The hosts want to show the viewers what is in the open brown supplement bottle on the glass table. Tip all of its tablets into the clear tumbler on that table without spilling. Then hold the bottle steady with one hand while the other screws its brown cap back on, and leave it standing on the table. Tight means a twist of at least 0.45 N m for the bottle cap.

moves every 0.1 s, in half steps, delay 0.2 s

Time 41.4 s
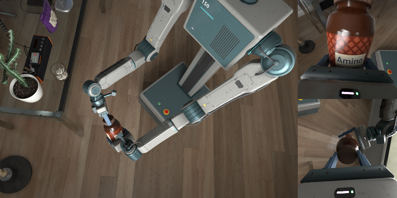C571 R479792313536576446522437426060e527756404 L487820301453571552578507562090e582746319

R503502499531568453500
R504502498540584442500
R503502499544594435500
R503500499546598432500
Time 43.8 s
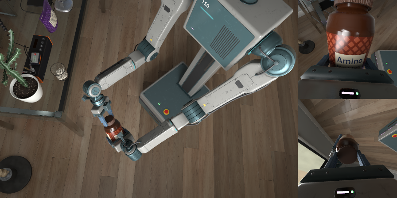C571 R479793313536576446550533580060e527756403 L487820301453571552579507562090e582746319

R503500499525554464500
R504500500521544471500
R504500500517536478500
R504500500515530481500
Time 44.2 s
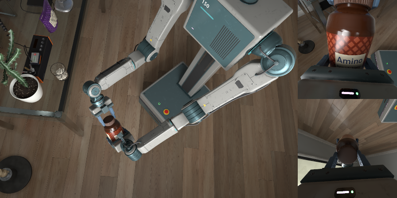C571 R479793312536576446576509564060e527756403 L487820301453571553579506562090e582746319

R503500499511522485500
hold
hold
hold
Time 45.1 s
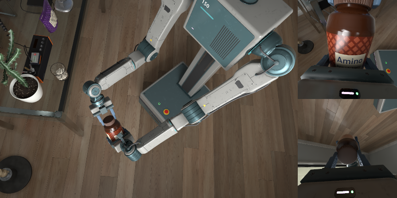C571 R479793313536576447585496552060e527756403 L487820301454571553579506561097e582746318

hold
hold
L512484491
L521470480
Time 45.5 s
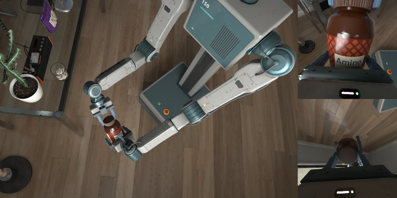C571 R480794312536577447586495551060e527756403 L486820301453571552578507562109e583746319

L533450466
R501496505 L543436458
R495488525501500505500 L548428452
R486478549504500509500 L549428450
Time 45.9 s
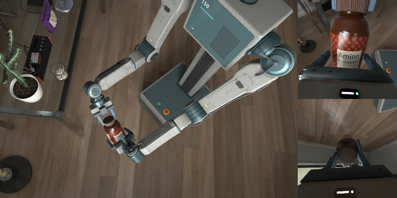C571 R479794312536576446586495551060e527756403 L490815297452571552578507562109e586749320

R476466583507504516500 L543438458
R466458607511506518500 L532450468
R464454624512510519500 L520468481
R460452631514510520500
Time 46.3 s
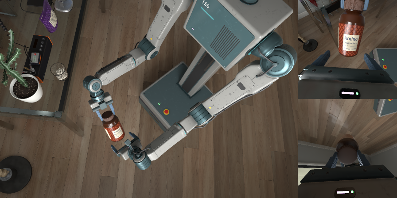C571 R476790323529581449587500549060e528759410 L497804289452571552578507562109e593752317

R459452636515512522500
R459450636517512523500
R459450636517512523500
R459448636517512523500
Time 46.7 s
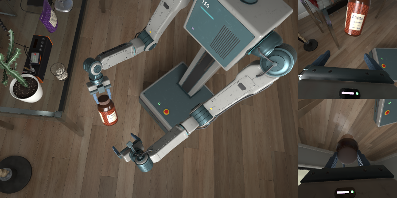C571 R470783341518586453589506545060e526761422 L498802288452571552578507562109e594752317

R459450636516512521500
R459450636516510521500
R458448637518510522500
R459448636517510523500
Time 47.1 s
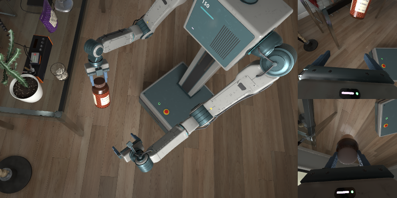C571 R462775366502592461591514539060e520760446 L498802288452571552578507562109e594752317

R459448636517512523500
R458448635516512521500
R448450631517512519500
R433454625519512515500
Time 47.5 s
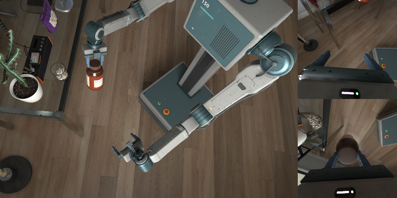C571 R456768385490595469591521535060e514754464 L498802288452571552578507562109e594752317

R414460610519512511500
R397468591520512505500 L503498499
R382478566520510498500
R370486546519510490500
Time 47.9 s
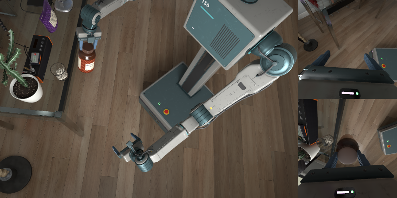C571 R443761406481596481592525531060e502736487 L498802288452571552578507562109e594752316

R366494525518508485500
R365502510517508482500
R370510502516506479500
R380518496515506478500
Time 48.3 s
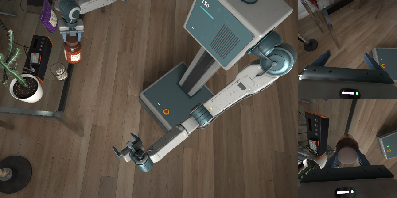C571 R421760412487599492595515528060e492734474 L498802288452571552578507562109e594752316

R415532495513504482500
R453542494508502486500
R482534495505500491500
R498518496
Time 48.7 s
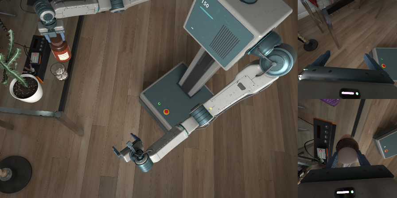C571 R405764412497600498596503526060e484732458 L498802288453571552578507562109e594752317

R503504499
hold
hold
hold
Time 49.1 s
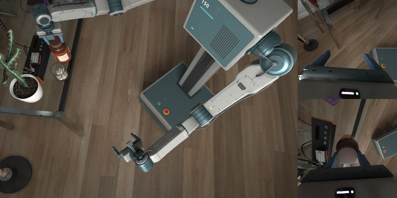C571 R404767412500600500596500526060e483732452 L498802288452571552578507562109e594752317

hold
R503496499
R503498499
R503504499502500501500
R503508499
R503510499
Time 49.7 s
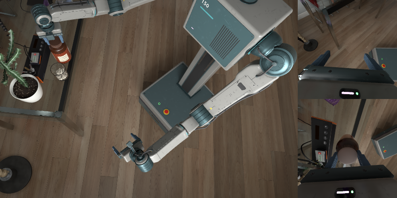C571 R404767412500600500596500526060e483732452 L498802288452571552578507562109e594752317

R503510499
R503510502
R503496499
hold
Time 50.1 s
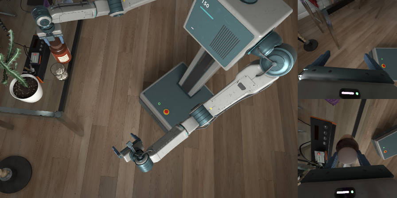C571 R403769412500600500596500526060e483733452 L498802288452571552578507562109e594752317

hold
R503496499
hold
hold
